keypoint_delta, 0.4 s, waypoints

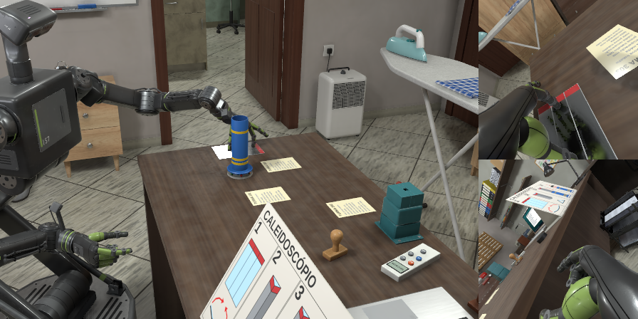R -312 818 1164, 95 5 31, 31 0 -95, 43, tips 15 7 125, 15 86 126, 6 43 74, -10 40 66, -21 39 60. L 5 781 1716, 2 100 1, -93 2 -36, 96, tips 15 -3 125, 21 -93 126, 5 -153 102, -18 -145 98, -39 -123 85. Base. Camera 796, 0 44 90, 100 0 0

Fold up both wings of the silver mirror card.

R500500500499500504501500496t500500500i500500500m500500499l500500500 L435505472502499501494500497t501501500i500500500m500501501r500500501l500500500 B500500500
